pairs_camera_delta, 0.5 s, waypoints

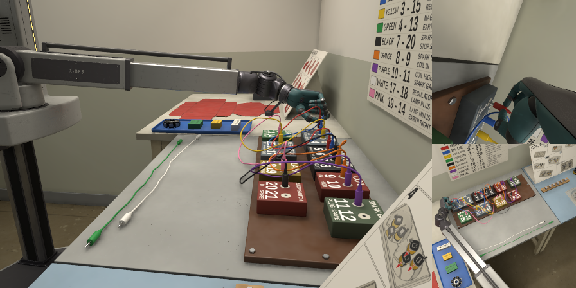R 321 -69 991, 24 64 -73, 96 -5 27, 0, tips 19 37 103, 19 57 104, 7 32 72, -8 29 65, -17 31 58. Base. Camera 314, -2 -95 -30

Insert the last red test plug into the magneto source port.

position x=+0 y=+6 z=+3 thumb thumb_x=+1 thumb_y=+13 thumb_z=-9 index index_x=+2 index_y=-11 index_z=-7 middle middle_x=+0 middle_y=+0 middle_z=-3 ring ring_x=+0 ring_y=-1 ring_z=-3 little little_x=+0 little_y=+0 little_z=-1
